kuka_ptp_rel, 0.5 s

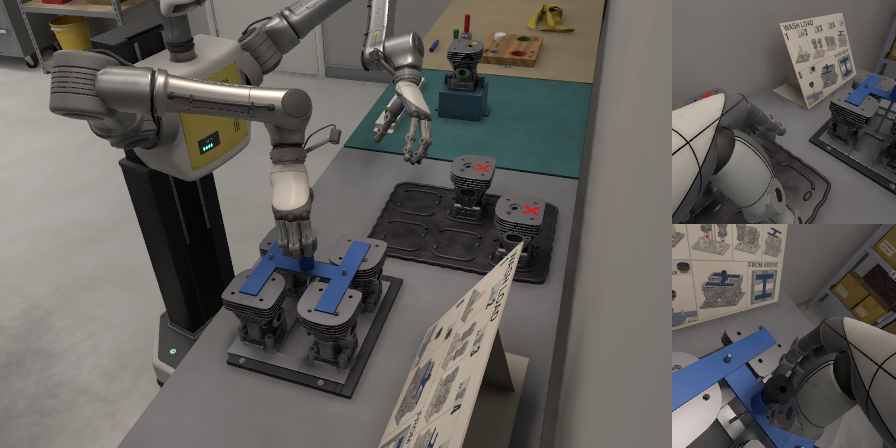R joints 124 66 -117 99 -93 83 -73, 614 -293 196, 0 1 -100, 55 -84 -1, 27, tips 16 31 133, 25 76 135, 6 74 135, -11 72 131. L joints 117 72 -114 126 89 -16 73, 592 82 203, -20 -54 -82, -94 35 0, 104, tips 9 10 133, 24 -110 136, 6 -112 136, -11 -112 132. Torso joints 625. Base. Camera 1187 -965 885, -48 65 -59, 83 55 -6

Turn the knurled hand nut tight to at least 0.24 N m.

R: PTP_REL {A1 -5.76, A2 -12.31, A3 -4.07, A4 -24.58, A5 23.66, A6 22.21, A7 38.70}
R: GRIP(12.5)
R: SET_thumb({thumb_x 0.3, thumb_y 2.0, thumb_z -0.4})
R: SET_index({index_x 0.1, index_y -1.6, index_z -0.1})
R: SET_middle({middle_x 0.1, middle_y -1.4, middle_z -0.2})
R: SET_ring({ring_x 0.0, ring_y -1.5, ring_z 0.0})
L: PTP_REL {A1 0.13, A2 0.15, A3 0.00, A4 0.18, A5 -0.11, A6 -0.06, A7 0.14}
